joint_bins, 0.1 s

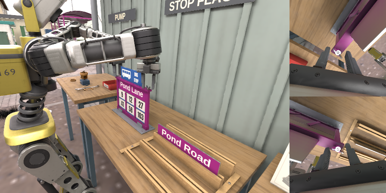R joints 104 43 -101 96 -80 87 -162, 468 -195 267, 0 0 -100, 57 -82 0, 41. L joints 118 30 -121 92 114 -74 163, 476 148 267, 0 0 -100, -93 -36 0, 41. Torso joints 436. Base. Camera -18 -779 493, 58 73 -35, 79 -61 3

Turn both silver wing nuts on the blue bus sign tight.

128 128 128 128 128 128 127 95 128 128 128 128 128 128 128 95 128 128 128 128
